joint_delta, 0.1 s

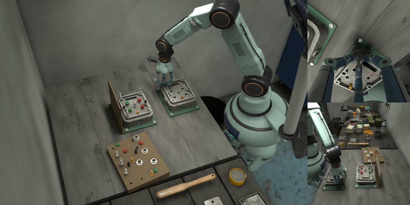R joints 44 18 115 11 41 120, 297 -296 92, 0 1 -100, -99 -15 0, 25, tips 0 -21 147, 18 10 147, -17 10 146. Torso joints 238. Base. Camera 791 885 1287, -24 -64 -73, -94 34 1

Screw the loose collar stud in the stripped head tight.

R499500499497501253501t500500499i500500500m500500500 B500500500
